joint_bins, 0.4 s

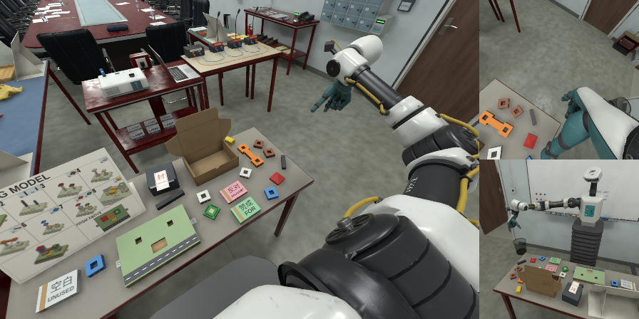R joints 15 79 89 66 -91 86, 411 -617 342, 18 41 -89, 14 -91 -39, 72, tips 15 -12 123, 15 105 124, 6 43 77, -10 39 70, -22 39 61. Torso joints 426. Base. Head -31 48. Camera 59 -45 729, 57 -35 -75, -52 -85 0

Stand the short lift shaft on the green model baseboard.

130 124 129 123 125 129 180 128 132 129 128 121 129 128 128 128 128 129 125 128 128 128 128 128 128 128 128 128
